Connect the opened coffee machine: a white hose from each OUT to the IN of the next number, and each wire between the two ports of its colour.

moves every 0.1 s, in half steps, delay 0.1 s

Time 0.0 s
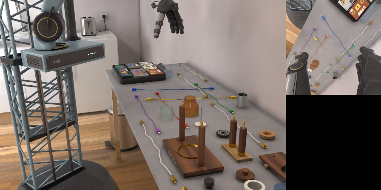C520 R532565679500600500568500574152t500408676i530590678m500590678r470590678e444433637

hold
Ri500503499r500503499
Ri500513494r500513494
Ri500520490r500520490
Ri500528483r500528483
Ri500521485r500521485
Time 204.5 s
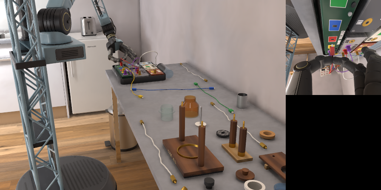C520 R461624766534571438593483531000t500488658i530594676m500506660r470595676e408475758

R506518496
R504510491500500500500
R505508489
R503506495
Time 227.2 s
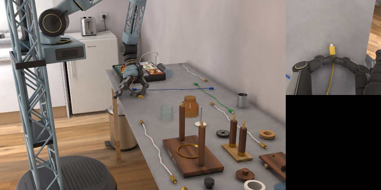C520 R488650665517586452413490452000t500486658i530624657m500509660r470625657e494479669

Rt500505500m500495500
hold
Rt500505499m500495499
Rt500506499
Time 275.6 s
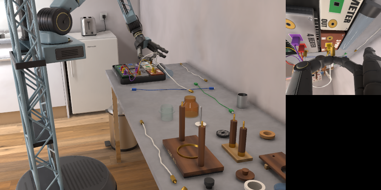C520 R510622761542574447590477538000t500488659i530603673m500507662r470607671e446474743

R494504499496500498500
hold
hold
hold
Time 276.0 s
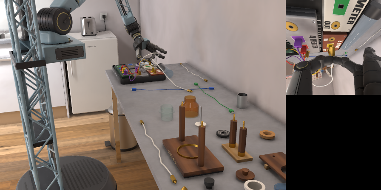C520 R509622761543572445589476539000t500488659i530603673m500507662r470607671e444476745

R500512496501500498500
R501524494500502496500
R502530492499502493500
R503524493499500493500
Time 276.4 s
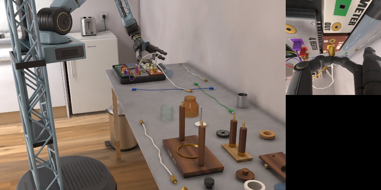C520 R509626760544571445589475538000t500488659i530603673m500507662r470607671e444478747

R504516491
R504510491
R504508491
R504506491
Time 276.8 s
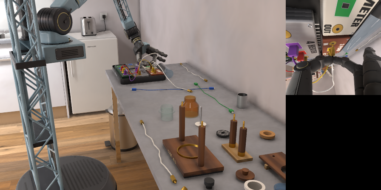C520 R510629759546570445588472538000t500488659i530603673m500507661r470607671e444481749

R503504495
R501504498
hold
R499502502
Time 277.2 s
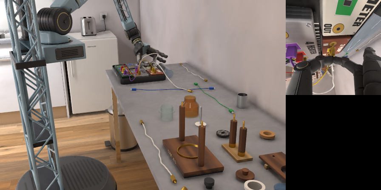C520 R511630758546570445588472538000t500488659i530603673m500507661r470607671e444481749

R501500503502500501500
R500498504503500504500
R501496507506498505500
R502496510509496509500
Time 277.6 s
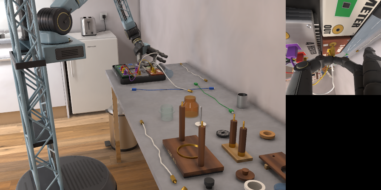C520 R511630758545571446589473538000t500488659i530603673m500507661r470607671e444481749

R501496512511496510500
R501496512511498510500
R500498513511498510500
R500500513509496509500
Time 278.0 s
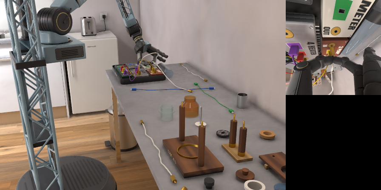C520 R511629761541577452589476538000t500488659i530603673m500507661r470607671e447477745

R501502512511496510500
R501502512511498510500
hold
R501506503
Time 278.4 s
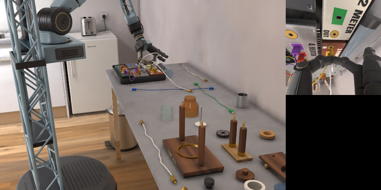C520 R511628763537583458590479538000t500488659i530603673m500507661r470607671e450474740

hold
hold
Rt500509495
hold
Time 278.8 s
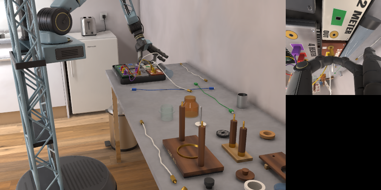C520 R511628763537583458590479538000t500488659i530603673m500507661r470607671e450474740

Rt500508495m500487492
R500510500t500507496m500489494
R498514499t500506497m500491495
R499516497t500505497m500492495
R499518497m500492496r500501499
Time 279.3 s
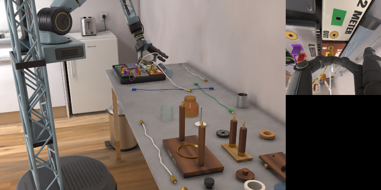C520 R511629763537583458590479538000t500488659i530603673m500507661r470607671e450474740

R501522498t500504498i500507496m500492497r500502498
R500524500i500508495m500492498r500504497
R501526498i500508495m500492498r500507495
R501530498t500503500i500506496m500493499r500509494
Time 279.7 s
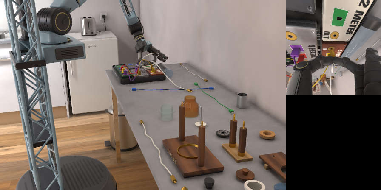C520 R511630763537583458590479538000t500488657i530608670m500508660r470605672e450475740

R502532496t500503500i500505496r500509494e513520506
R501534498
R504530495r500505496
R502528496i500499500
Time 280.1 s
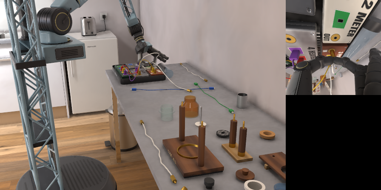C520 R511632763537583458590479538000t500488657i530614666m500508659r470613667e451477741

R502532496i500498501
R504534497i500497502
R504530495i500497502
R504524495
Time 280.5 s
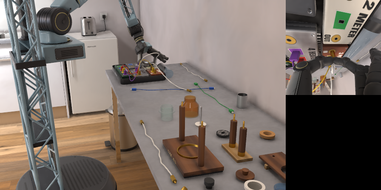C520 R510633763537583459590479538000t500488656i530613666m500509659r470613667e451477741

R504502502
hold
hold
hold
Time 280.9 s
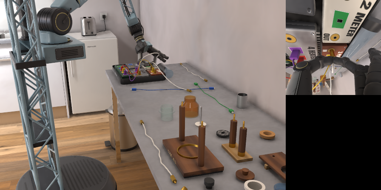C520 R511632763537583459590479538000t500488658i530611668m500508660r470613667e451476741

R500512500
hold
hold
hold
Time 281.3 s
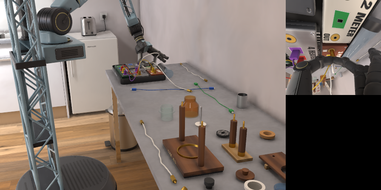C520 R511632763537583458590479538000t500488658i530610668m500508660r470613667e451476741

hold
R502500501
hold
hold
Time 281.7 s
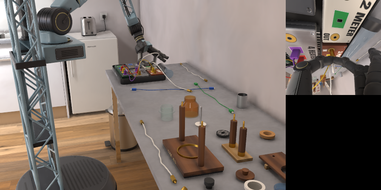C520 R511631763537583458590479538000t500488659i530610668m500507661r470613667e451476741

hold
R500506500
R500500500
hold
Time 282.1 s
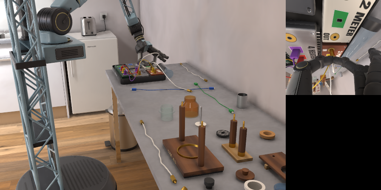C520 R511631763537583458590479538000t500488659i530610668m500507661r470613667e451476740

hold
hold
hold
R500500500
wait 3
Rt500503498m500495497r500505496
Rt500500498i500504497m500500498
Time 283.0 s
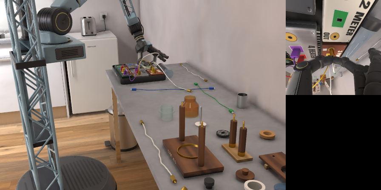C520 R511630763537583458590479538000t500488659i530610668m500507661r470613667e451475740

Rt500494499i500510492m500508499r500505496
Rt500490499i500513490m500513499r500512490
hold
Ri500506495r500509492
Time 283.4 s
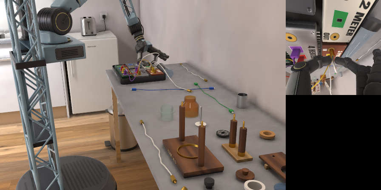C520 R511631763537583458590479538011t500482658i530621660m500516660r470619662e451475740

Ri500502498m500503500r500503497
hold
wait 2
R498500504
R491496518
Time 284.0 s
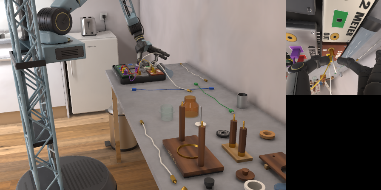C520 R511631763537583458590479538019t500478658i530624657m500520660r470625657e451475740

R488490534502498501500
R497474534503494504500
R516456523505488507500
R544440501509480513500
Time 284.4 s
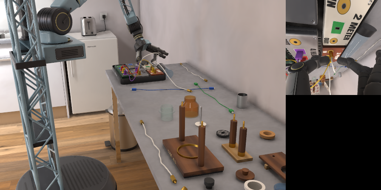C520 R509628769537584460590480540019t500478658i530624657m500520660r470625657e450475741

R562432485514472518500
R571434472513466519500e531442411
R569440467512464521500e519448423
R565450467510464520500e516458430
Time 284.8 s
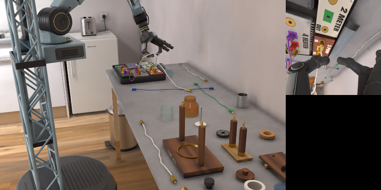C520 R520616768534590473583486554019t500478658i530624657m500520660r470625657e455464726

R559464460511462519500e520466430
R551480449510458516500e527474429
R544488446508456515500e533480427
R541492446507456517500e539490428
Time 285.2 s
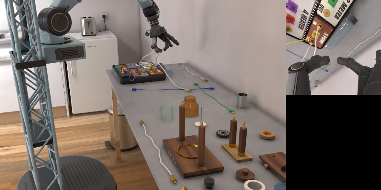C520 R532608760527596488566491575019t500478658i530624657m500520660r470625657e459457712

R542494445505456518500e543498428
R542496445505456518500e546504427
R542496445503456517500e545510429
R542496445503456517500e544514435
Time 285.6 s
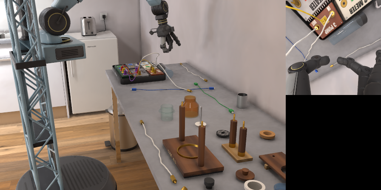C520 R540607749517598498540495591019t500478658i530624657m500520660r470625657e467455697

R542494445500454518500e548522432
R547494438499448521500e559534424
R553496430496442522500e565546420
R551500425495438524500
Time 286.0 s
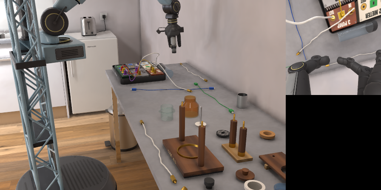C520 R548605737504600502508498600019t500478658i530624657m500520660r470625657e477460683

R542508425493434523500
R532516424494432522500
R525520425494432522500
R520522425492432521500
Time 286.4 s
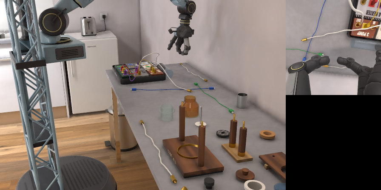C520 R557607722488599497462499593019t500478658i530624657m500520660r470625657e489471669

R519524427490432517500
R517526428488432516500
R516524430486432515500
R516526430482432514500
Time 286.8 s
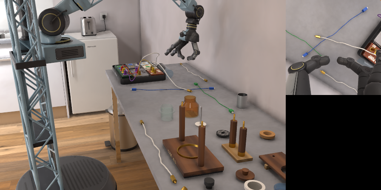C520 R561611706480596483423495564019t500478658i530624657m500520660r470625657e495480664

R513530431481432511500
R502546436480430508500
R491566445482430505500
R482578454483434503500
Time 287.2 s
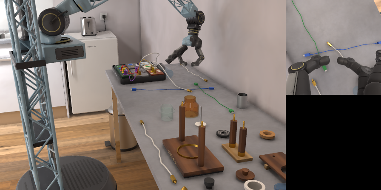C520 R563618691485592463403492521019t500478658i530624657m500520660r470625657e498485664

R480578464487442500500e504512515
R481564475489456499500e504510515
R486544482492470498500e503508512
R493524492496480498500e499500511
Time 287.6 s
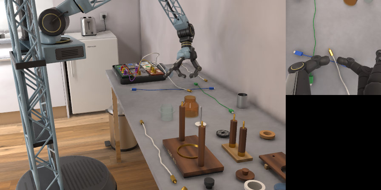C520 R560633683501587451402490481019t500478658i530624657m500520660r470625657e499487667

R494514495498488499500e499500506
R497506496
hold
hold
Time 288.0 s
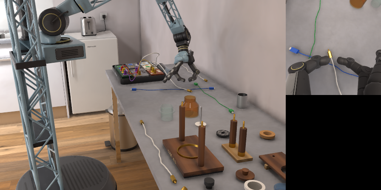C520 R559637681506586450405490472019t500478658i530624657m500520660r470625657e499488668

hold
R498508504500508500500
R499520506500516500500
R498532508500522500500
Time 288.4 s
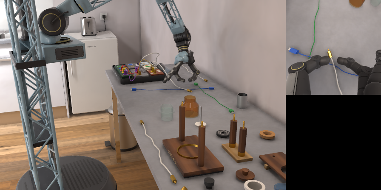C520 R559638681504586450404490475019t500478658i530624657m500520660r470625657e499488669

R498536508500524500500
R497534505500518500500
R499530502
R500518500
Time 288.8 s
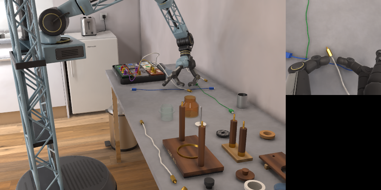C520 R559645683497586449401490489019t500478658i530624657m500520660r470625657e503496671

R500508500500500500500
hold
hold
R500500500
R500504500
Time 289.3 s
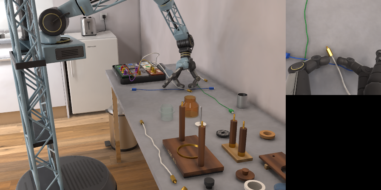C520 R559646683497586449401490489019t500478658i530624657m500520660r470625657e503498671

R500508500
R500510500
R500508500
R500508500
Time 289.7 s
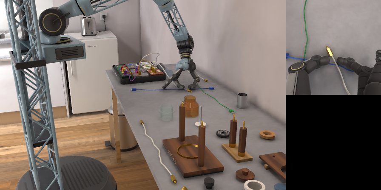C520 R559648683497586449401490489019t500478658i530624657m500520660r470625657e504499671

R500508500
R500508500
R500506500
R500506500
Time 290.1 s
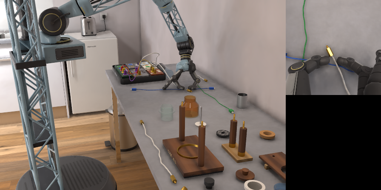C520 R559650683497586449401490489019t500478658i530624657m500520660r470625657e504500672

R500508500
R499508502t500499501
R497500501500500500500
R497498501t500498502
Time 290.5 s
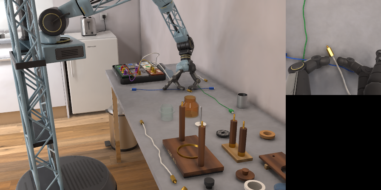C520 R559650683497586449401491489019t500478657i530624657m500520660r470625657e504501672

hold
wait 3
Rt500503500m500496500
R500502500t500505500m500495500
Rm500495500
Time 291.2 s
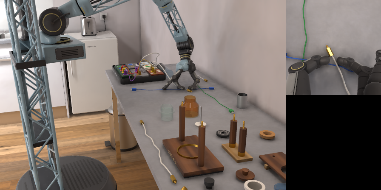C520 R559650683497586449401491489017t500478658i530624657m500519660r470625657e504500672

Rt500504500m500495500
Rt500503500m500495500
Rt500503500m500495500
Rt500504500m500495500
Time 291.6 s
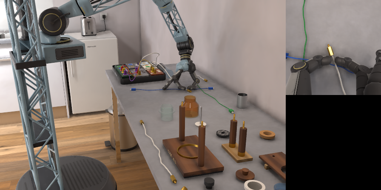C520 R559650683497586449401491489007t500483658i530624657m500513660r470625657e504500672

Rt500504500m500495500
Rt500504500m500495500
Rt500504500m500495500
Rt500505500m500494500
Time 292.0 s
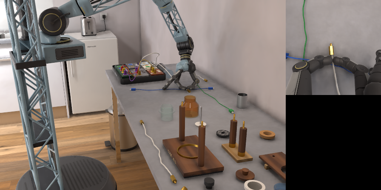C520 R559650683497586449401491489000t500486658i530624657m500508661r470625657e504500672

Rt500501499m500498499
Rt500504497i500498502m500493496r500498502
Rt500507496i500495505m500489493r500493506
Rt500509495i500493506m500486492r500493506
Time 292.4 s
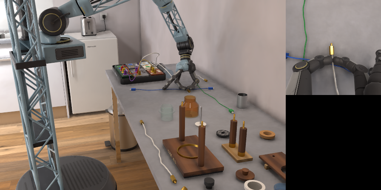C520 R559650683497586449401491489000t500486659i530624658m500507661r470624658e504500672

Ri500492506r500492506
Ri500492506r500492506
Ri500492506r500492506
Ri500492505r500492506
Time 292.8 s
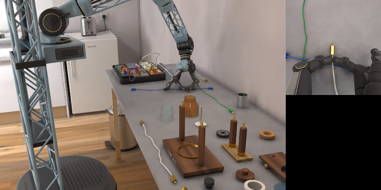C520 R559650683497586449401490489000t500486659i530614665m500507661r470618662e504500672

Ri500492505
Ri500492505r500492506
Ri500492505
R501498498i500492505
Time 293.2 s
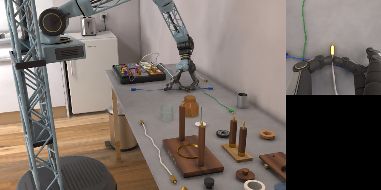C520 R559650683496586450401489489000t500486659i530605672m500507661r470617663e504501672

R501492498i500494503r500492506
R503484499
R503474499r500492505
R500464500t500508496i500498501m500488493r500493505
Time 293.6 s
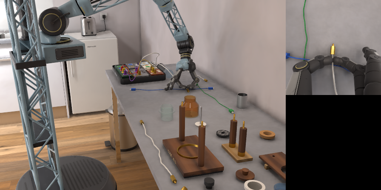C520 R559647683497586449401490489000t500486659i530597675m500507661r470610668e504499672

R498456499t500506497i500497501m500492495r500494504
R498458499t500505497i500498500m500493496
R502466501i500500499r500502499
R500478500i500502499r500503498
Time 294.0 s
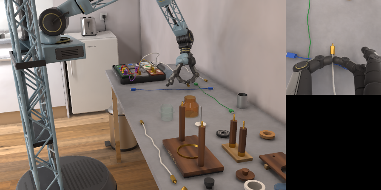C520 R559639683497586449401491489000t500486659i530594676m500507661r470604673e501493671

R500490500
Ri500502500r500502498
Ri500501500r500500499
Rr500498501
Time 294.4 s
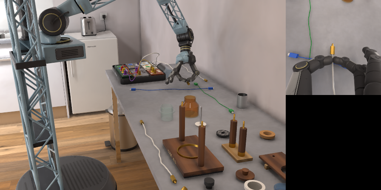C520 R559637683497586449401491489000t500486659i530597675m500507661r470607671e500491670

Rr500495503
R501492503500504500500r500494503
R504476506499508497500r500496502
R506454512499512497500r500497501
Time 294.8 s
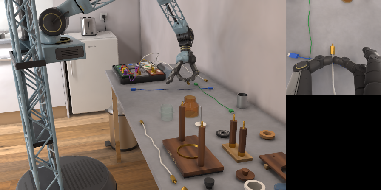C520 R559636683496586449401491491000t500486659i530598675m500507661r470601673e500491670

R506434516499516497500r500497501
R508418521500520496500
R509400527498524495500m500492495r500498501e479460503
R510388531498532495500i500499500r500498501e480464506
